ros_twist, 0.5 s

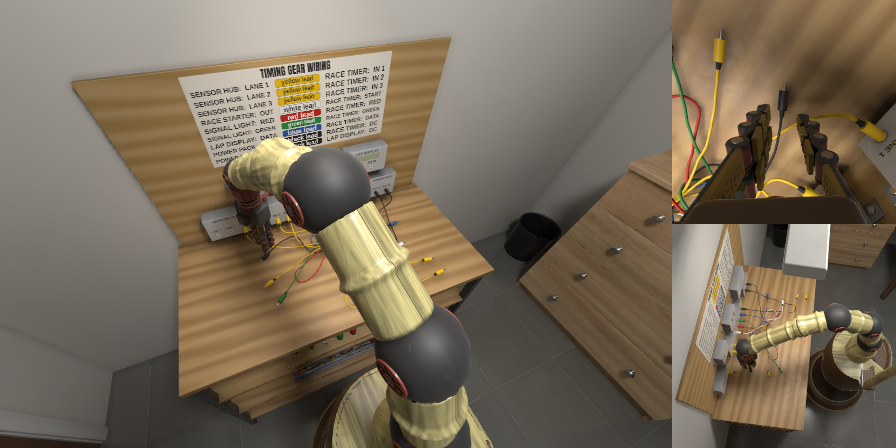R 645 184 83, 0 -1 -100, 81 59 0, 29. Base. Head -22 48. Camera 52 165 778, 62 -25 -74, -37 -93 0

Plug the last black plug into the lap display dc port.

twist: {linear: {x: -0.002, y: -0.006, z: -0.031}, angular: {x: 0.01, y: 0.00, z: -0.19}}
gripper: {position: 0.023}
cmd_vel: {linear: {x: 0.000, y: 0.000}, angular: {z: 0.000}}
head: {pan: 0.00, tilt: 0.00}
